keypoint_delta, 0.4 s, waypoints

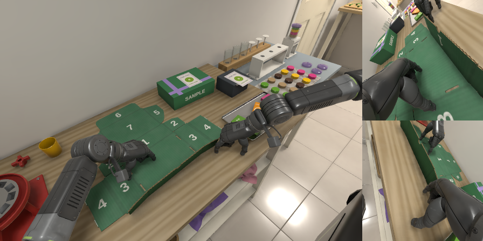R 151 566 410, -1 100 0, -99 -1 11, 52, tips 15 1 124, 15 92 125, 6 43 74, -10 40 66, -22 39 60. L -156 570 358, -1 100 4, -72 2 -69, 64, tips 15 10 123, 15 -95 126, 6 -43 74, -10 -40 66, -21 -39 60. Base. Camera 585, -3 70 71, 100 4 0

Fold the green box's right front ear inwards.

R499501502496500499505500498t500502500i500500500m500500500r500500499l500500500 L500521501511499504488503482t501494501i501503500m500500500r499501500l500500500 B500500500
